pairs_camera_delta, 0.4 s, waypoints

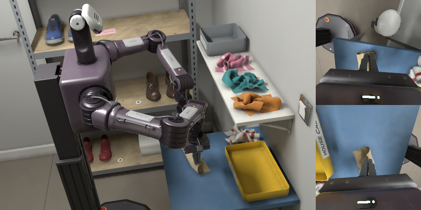R 172 247 1637, 9 82 57, -97 20 -12, 2. L 135 135 1816, 9 82 57, 98 -18 11, 6. Base. Camera 1207, -9 -82 -57

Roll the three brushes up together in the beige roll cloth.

R: position x=+15 y=+9 z=+8 rotation rx=+0.0 ry=+0.1 rz=-0.1 grip=-2 | L: position x=+13 y=+10 z=+10 rotation rx=+0.1 ry=+0.0 rz=+0.0 grip=-1 | base forward=+0 left=+0 turn_left=+0.0
